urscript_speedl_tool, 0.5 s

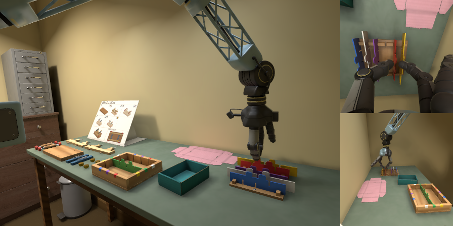R 302 240 630, 6 100 7, 61 -9 79, 12, tips 0 -19 175, 30 121 160, 0 16 177, -30 121 160. Base. Camera 1122, -1 13 99, 100 5 0

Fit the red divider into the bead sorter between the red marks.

speedl(in_tool([0.000, -0.005, 0.032, 0.00, 0.00, 0.00]), a=5)
rq_move(248)
set_thumb([0.000, 0.003, 0.002])
set_index([0.000, 0.002, -0.001])
set_middle([0.000, -0.002, 0.003])
set_ring([0.000, 0.002, -0.001])
set_base([0.000, 0.000, 0.000])
